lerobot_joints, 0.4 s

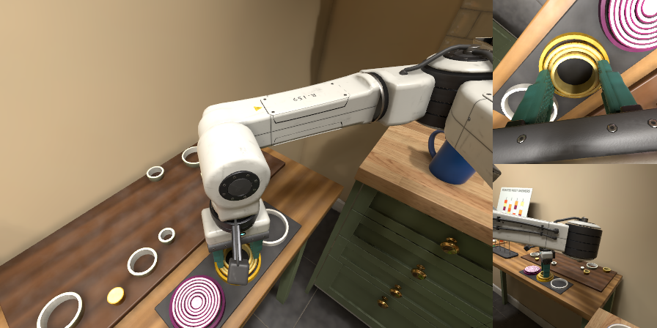R joints 55 86 -99 121 -99 84 -90, 678 27 39, 0 0 -100, 40 92 0, 55. Torso joints 385. Base. Camera 507 143 460, 56 -45 -69, -63 -78 0
{"j1.pos": 55.3, "j2.pos": 85.8, "j3.pos": -99.3, "j4.pos": 120.8, "j5.pos": -98.7, "j6.pos": 84.1, "j7.pos": -90.1, "grip.pos": 58, "t1.pos": 384.6, "forward.pos": 0.0, "left.pos": 0.0, "turn_left.pos": 0.0}

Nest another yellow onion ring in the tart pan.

{"j1.pos": 55.2, "j2.pos": 85.4, "j3.pos": -99.9, "j4.pos": 120.4, "j5.pos": -99.3, "j6.pos": 83.8, "j7.pos": -90.3, "grip.pos": 74, "t1.pos": 384.6, "forward.pos": 0.2, "left.pos": 0.0, "turn_left.pos": 0.0}
